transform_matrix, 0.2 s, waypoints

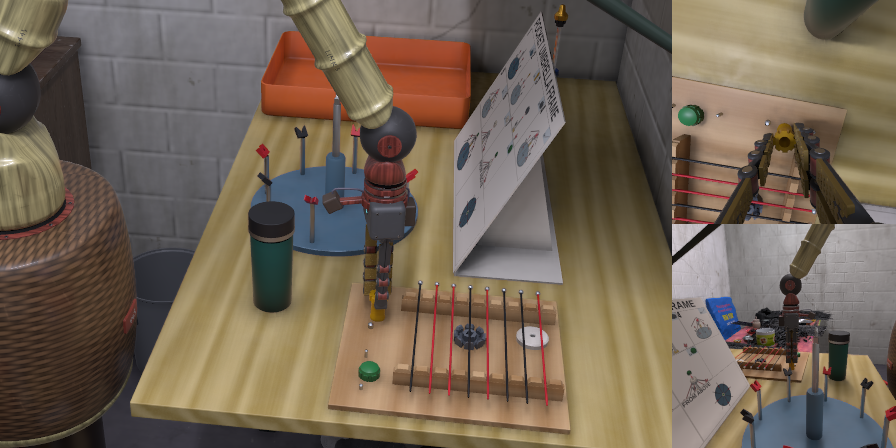R 591 77 918, 0 0 -100, -22 98 0, 28. Camera 651 -1213 1831, -9 85 -52, 99 12 2
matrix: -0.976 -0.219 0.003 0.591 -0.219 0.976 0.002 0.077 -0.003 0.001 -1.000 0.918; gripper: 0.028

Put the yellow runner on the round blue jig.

matrix: -0.976 -0.219 0.003 0.591 -0.219 0.976 0.002 0.078 -0.003 0.001 -1.000 0.931; gripper: 0.024
